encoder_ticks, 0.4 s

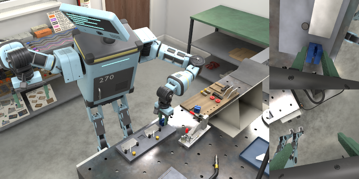R joints 26 122 13 98 126 -103 14, 337 -482 425, 0 0 -100, 0 -100 0, 110. L joints 94 43 -93 118 75 -84 -3, 395 170 43, 0 0 -100, -98 -20 0, 35. Torso joints 470. Base. Camera 1329 -505 1125, -71 37 -59, 48 88 -2
2341,3440,2191,3165,3480,872,2207,110,3112,2542,993,3394,2897,1094,2017,35,470,0,0,2048

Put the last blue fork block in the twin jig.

2341,3440,2191,3165,3480,872,2207,110,3120,2544,1000,3402,2906,1086,2021,40,470,0,0,2048
